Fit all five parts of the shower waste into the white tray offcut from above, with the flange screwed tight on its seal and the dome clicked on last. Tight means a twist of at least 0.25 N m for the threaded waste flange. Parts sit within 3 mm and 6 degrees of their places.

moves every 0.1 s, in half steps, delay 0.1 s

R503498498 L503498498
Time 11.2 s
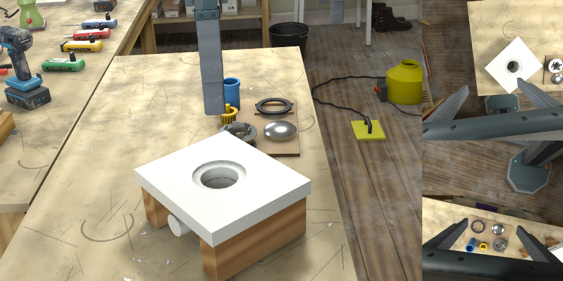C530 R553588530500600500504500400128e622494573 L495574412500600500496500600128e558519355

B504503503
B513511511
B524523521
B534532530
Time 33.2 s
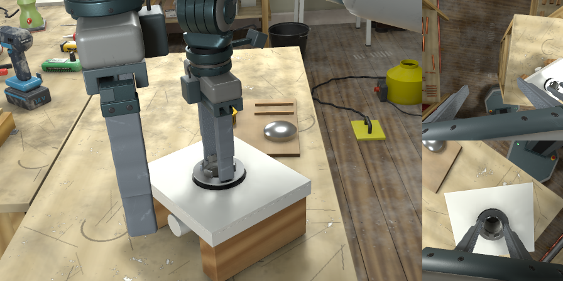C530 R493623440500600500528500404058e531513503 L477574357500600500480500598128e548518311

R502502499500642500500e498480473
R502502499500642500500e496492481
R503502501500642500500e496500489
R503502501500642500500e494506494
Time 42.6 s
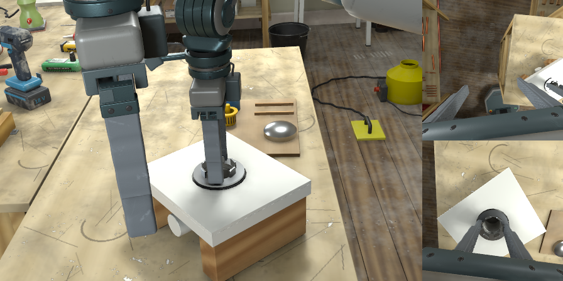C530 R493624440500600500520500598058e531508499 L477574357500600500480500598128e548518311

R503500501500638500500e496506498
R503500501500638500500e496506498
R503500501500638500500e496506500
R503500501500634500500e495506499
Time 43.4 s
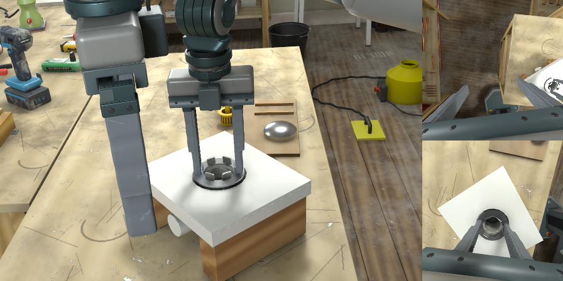C530 R493624440500600500600500492058e531508498 L477574357500600500480500598128e548518311

hold
R502498499500500500510
hold
hold
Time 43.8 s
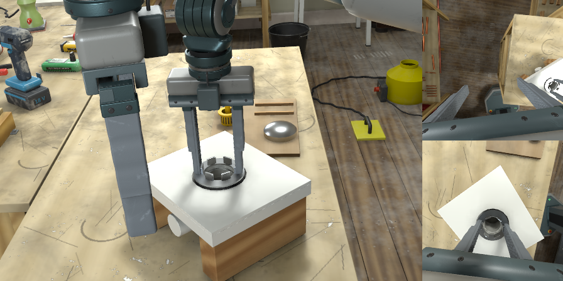C530 R493624440500600500600500491068e531508498 L477574357500600500480500598128e548518311

hold
hold
hold
R504498500500454500500e494522513
R504498500500408500500
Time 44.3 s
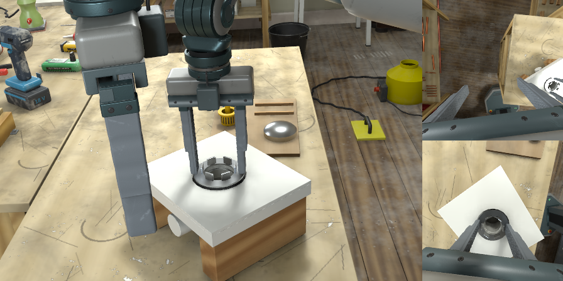C530 R493624440500600500600500492068e531508498 L477574357500600500480500598128e548518311

R504498500500372500500e492540526
R503498498500362500500
R503498498500360500500e492540523
R503498498498358501500
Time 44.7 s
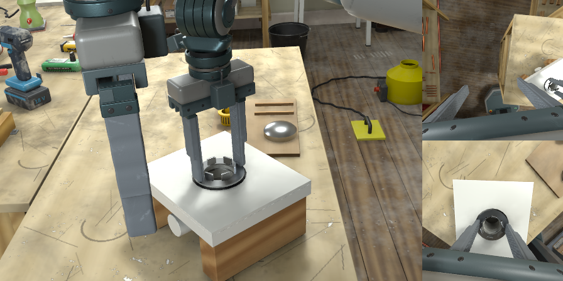C530 R493624440501600500580499559068e531513502 L477574357500600500480500598128e548518311

R502498499498358501500
R502498499498358501500e494534517
R502498499500360500500
R503498498501360502500e493532511
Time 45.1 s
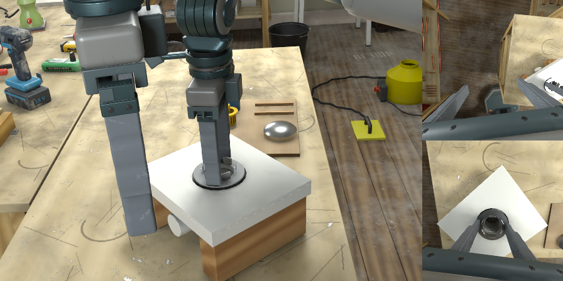C530 R493624440500600500499500600068e530519507 L477574357500600500480500598128e548518311

R503498498500360500500
R503498498500358500500
R502498499500358500500e495524507
R502498499500358500500
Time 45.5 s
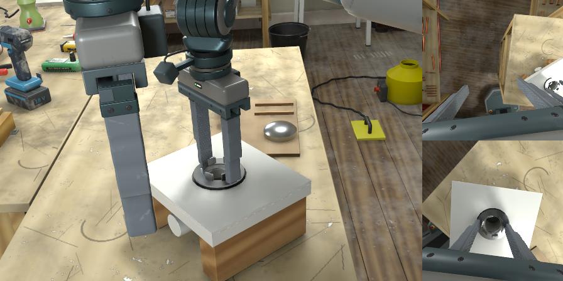C530 R493624440500600500432500574068e530522508 L477574357500600500480500598128e548518311

R503498498500360500500e494530510
R502496499500360500500
R503498498500360500500
R502498499500358500500
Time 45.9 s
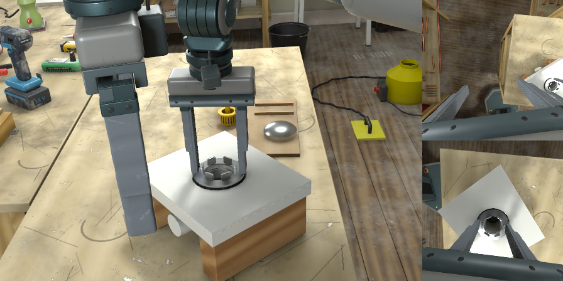C530 R493624440500600500401500489068e529526511 L477574357500600500480500598128e548518311

R503498498500358500500
R503498498500366500500
R503498498500406500500
R502498499500450500500
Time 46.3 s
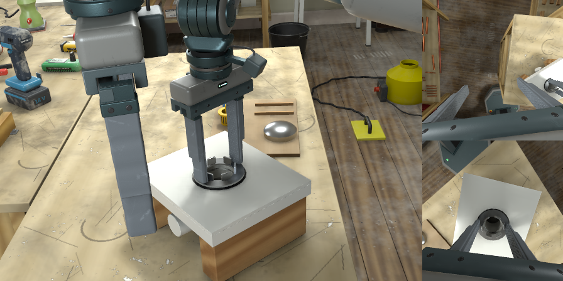C530 R493624440500600500432500427068e529527511 L477574357500600500480500598128e548518311

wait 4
R503498498500500500480
hold
hold
hold
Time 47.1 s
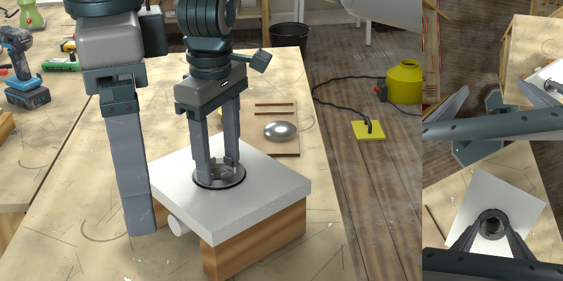C530 R493624440500600500442500419068e529527511 L477574357500600500480500598128e548518311

hold
hold
hold
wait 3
R504498500500526500500e499470478
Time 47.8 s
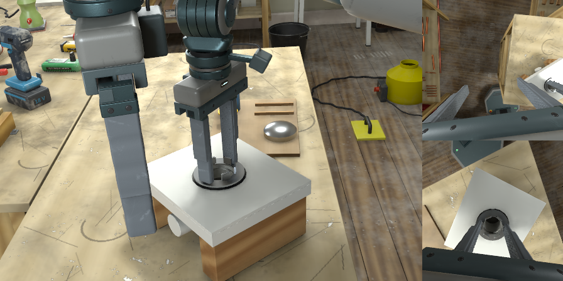C530 R493624439500600500442500418058e529528511 L477574357500600500480500598128e548518311

R504498500500554500500
R503498501500588500500
R503498501500612500500
R503498501500628500500e498480480
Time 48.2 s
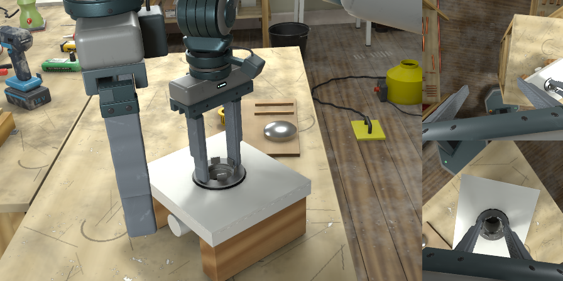C530 R493624439500600500414500450058e530521508 L477574357500600500480500598128e548518311

R503498501500632500500
R503498501500632500500e498482480
R503498501502630499500e497490486
R503498501502630499500
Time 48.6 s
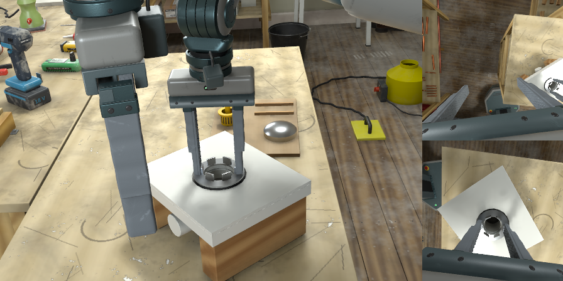C530 R493624439500600500401500516058e530518506 L477574357500600500480500598128e548518311

R503498501500630500500e497490486
R503498501500632500500
R503498501500634500500
R503498501500634500500e499478475
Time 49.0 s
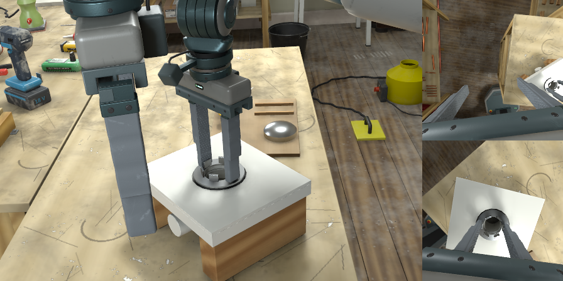C530 R493624439500600500440500580058e530515504 L477574357500600500480500598128e548518311

R503498501500634500500
R503498501500634500500
R503498501500634500500e499482478
R503498501500634500500e497494488
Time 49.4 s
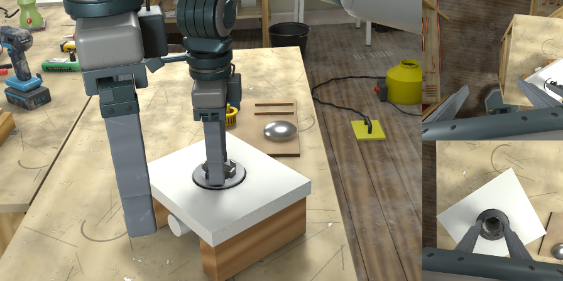C530 R493625440500600500525500597058e531509499 L477574357500600500480500598128e548518311

R503498501500632500500e497502495
R503498501500632500500e496504498
R503498501500632500500e496504498
R503498501500634500500e496504498
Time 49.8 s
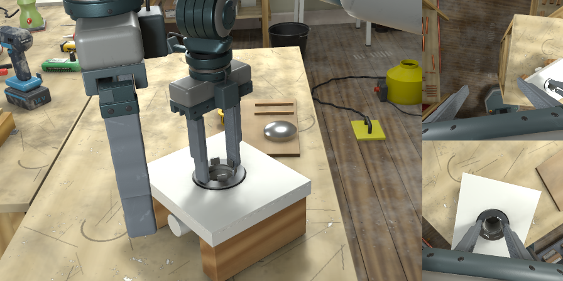C530 R493625440500600500586500550058e531508499 L477574357500600500480500598128e548518311

R503498501500630500500e497504499
R503498501500594500500
R503498501500552500500
hold
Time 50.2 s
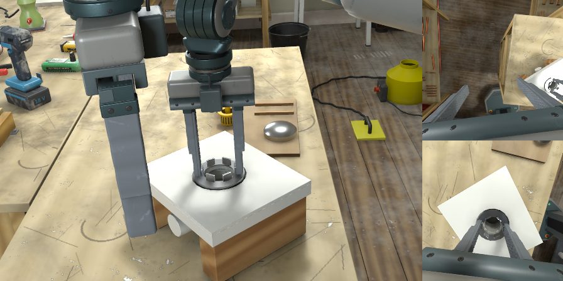C530 R493625440500600500600500495058e531508498 L477574357500600500480500598128e548518311

hold
hold
R503498501500498500510
hold
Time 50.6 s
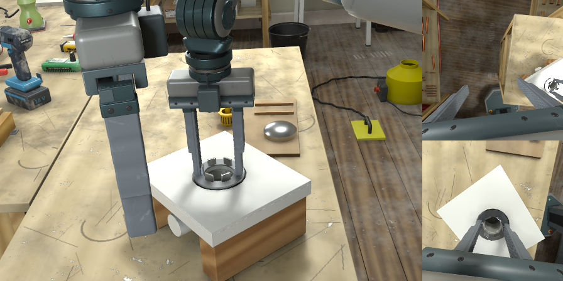C530 R493625440500600500600500491058e531508498 L477574357500600500480500598128e548518311

hold
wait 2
R503496498
hold
hold
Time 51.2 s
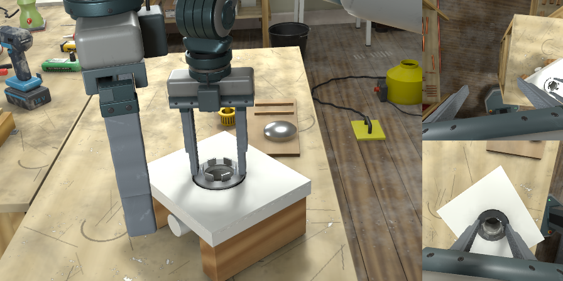C530 R493625440500600500600500491068e531508498 L477574357500600500480500598128e548518311

hold
R502498499500454500500e493522511
R502498499500408500500
R502500499500372500500
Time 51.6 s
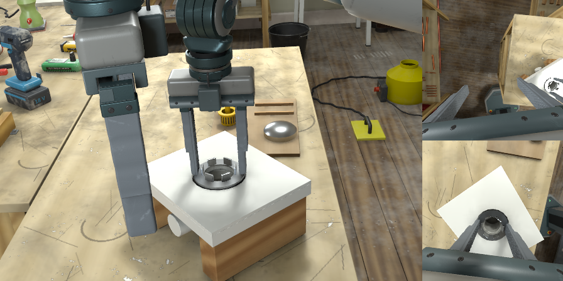C530 R493624440500600500600500497068e531508499 L477574357500600500480500598128e548518311

R502498499500362500500e491540524
R503498498500360500500
R502498496498360501500
R502498499498358501500e494536517
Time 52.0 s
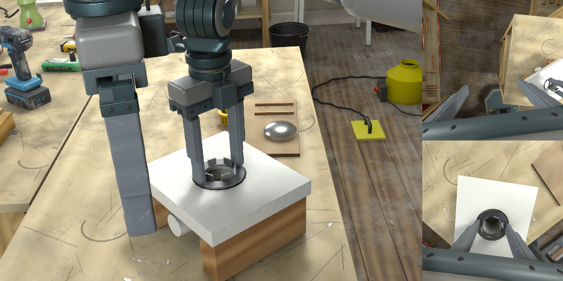C530 R493625440501600500573499568068e530514503 L477574357500600500480500598128e548518311

R502498499500358500500
R502498499500358500500e494536517
R502498499500360500500
R503498498500360500500
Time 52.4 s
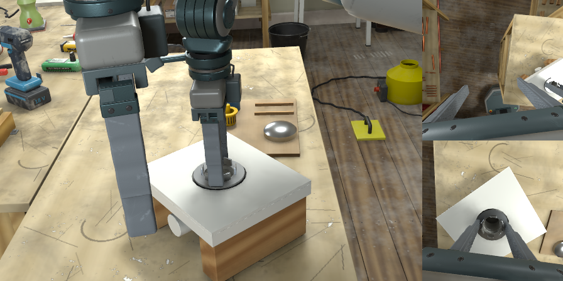C530 R493625440500600500498500600068e530519507 L477574357500600500480500598128e548518311

R503498498500360500500e495528512
R503496498500358500500
R503498498500358500500
R502498499500358500500e495524507
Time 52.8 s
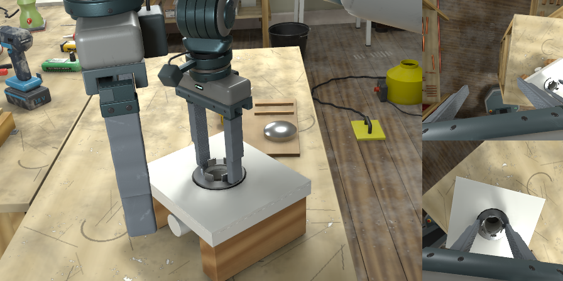C530 R493625440500600500418500558068e529524509 L477574357500600500480500598128e548518311

R502498499500358500500
R503498498500360500500
R502498499500360500500
R503498498500360500500
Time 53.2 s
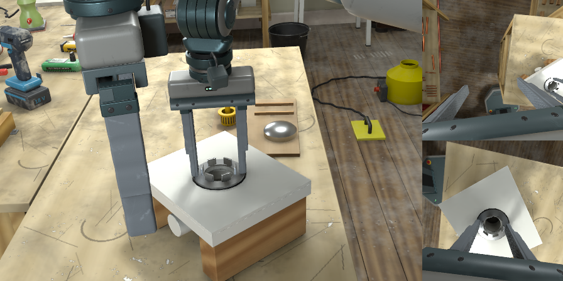C530 R493625440500600500401500488068e529526511 L477574357500600500480500598128e548518311

R503498498500366500500
R503498498500404500500
hold
R502498499500484500500
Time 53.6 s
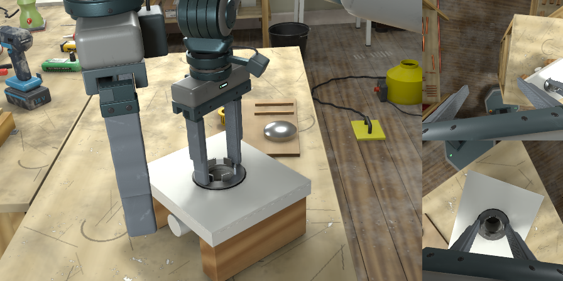C530 R493625440500600500440500420068e529528511 L477574357500600500480500598128e548518311

hold
hold
R503498498500500500500
hold
R503498498500500500480
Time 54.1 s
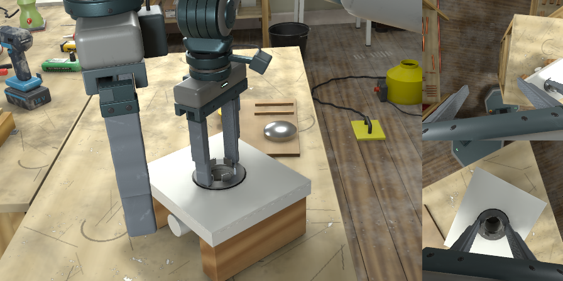C530 R493625440500600500442500418068e529528511 L477574357500600500480500598128e548518311

hold
hold
hold
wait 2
R502498499500524500500e499470478
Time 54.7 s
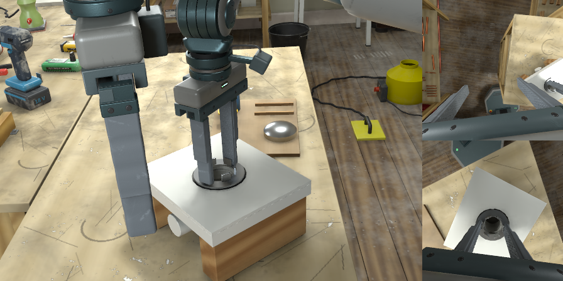C530 R493625440500600500442500418058e529528511 L477574357500600500480500598128e548518311

R502498499500552500500
R502498499500588500500
R502498499502612499500
R502498499502626499500e497478479
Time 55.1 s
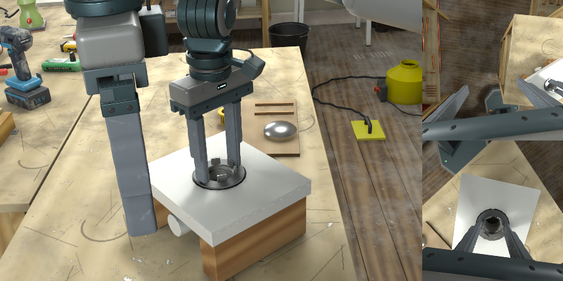C530 R493625440500600500419500442058e530523509 L477574357500600500480500598128e548518311

R502498499502630499500
R502498499502630499500e498480480
R503498501502628499500e497492488
R503498501502628499500
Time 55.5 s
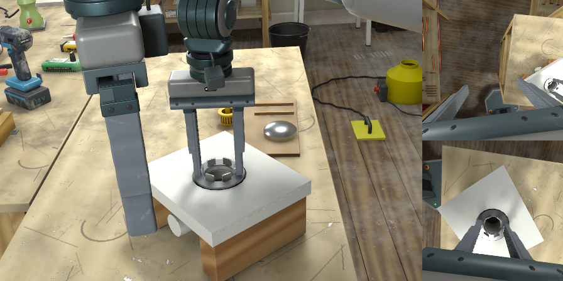C530 R493625440500600500401500514058e530518506 L477574357500600500480500598128e548518311

R502498499502630499500e497490486
R502498499500632500500
R502498499500634500500
R502498499500632500500
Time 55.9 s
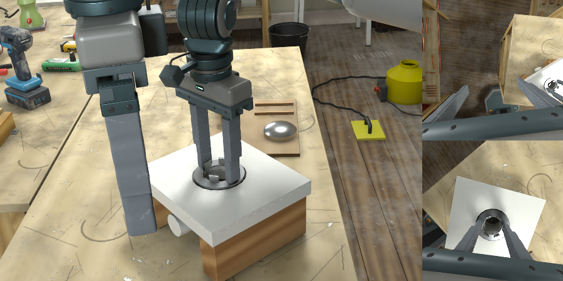C530 R493625440500600500439500579058e530515504 L477574357500600500480500598128e548518311

R502498499500632500500e499476475
R503498501500632500500
R503498501500632500500e499486482
R503498501500632500500e498494489
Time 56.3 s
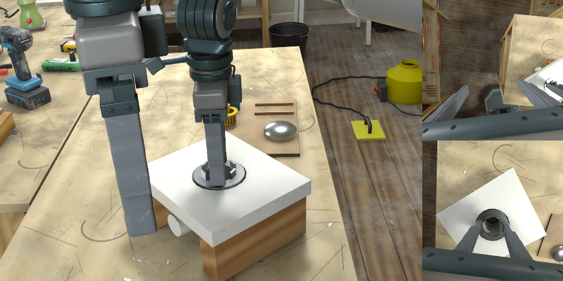C530 R493625440500600500513500599058e531510500 L477574357500600500480500598128e548518311

R503498501500632500500e498504497
R503498501500624500500e496506498
R503498501500612500500e496506498
R503498501500590500500
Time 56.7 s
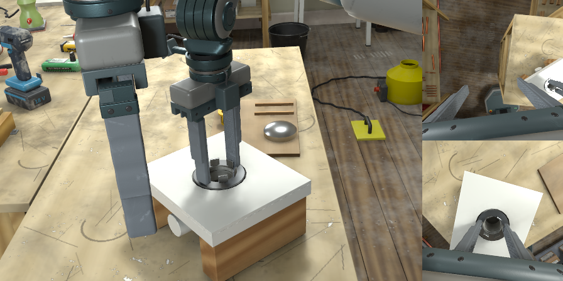C530 R493625439500600500578500563058e531509499 L477574357500600500480500598128e548518311

R503498501500568500500e496504498
R503498501500546500500
R503496501500530500500
R503496501500518500500e496508500
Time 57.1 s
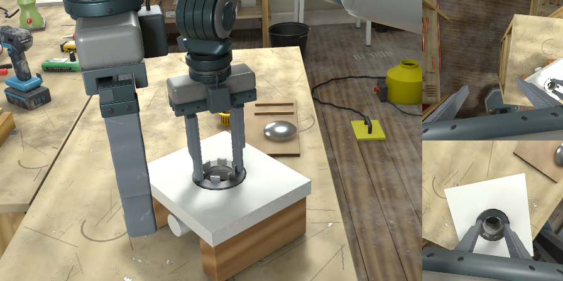C530 R493625439500600500596500529058e531509498 L477574357500600500480500598128e548518311

hold
hold
hold
R503496501500504500510
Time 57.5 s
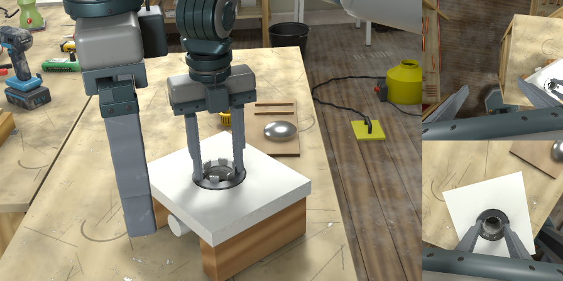C530 R493625439500600500597500525058e531509499 L477574357500600500480500598128e548518311

hold
hold
R502498499
hold
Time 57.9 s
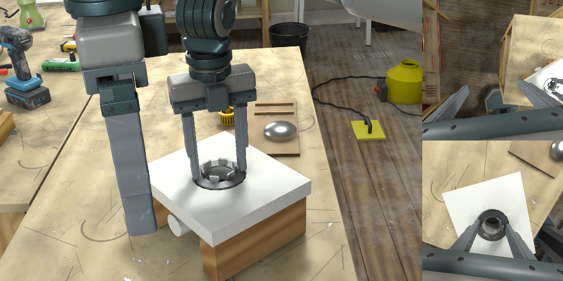C530 R493625440500600500597500523068e531509499 L477574357500600500480500598128e548518311

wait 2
R504480500e501508509
R503464505e508508526
R504452528e520506546
R506456559e530504561
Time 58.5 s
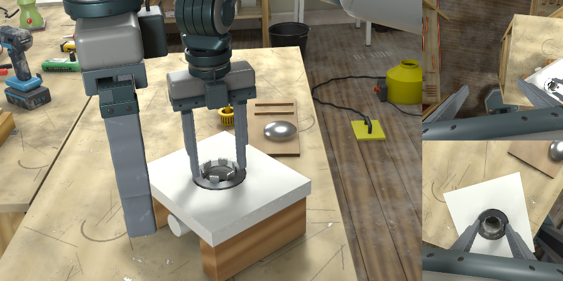C530 R493623440500600500597500523068e532509501 L477574357500600500480500598128e548518311

R507472593e541508580
R509490617e548518592
R508504631e552518590
R509510633
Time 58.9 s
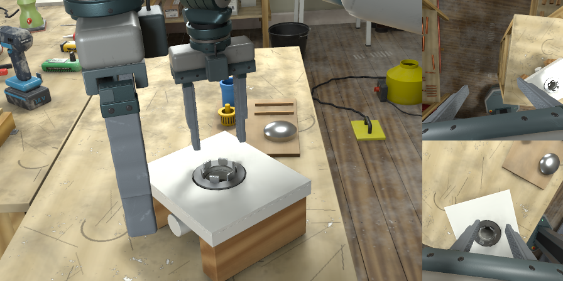C530 R493617453500600500597500523068e539510514 L477574357500600500480500598128e548518311

R509512633
R509510633
R509510633
R509510633e561544578
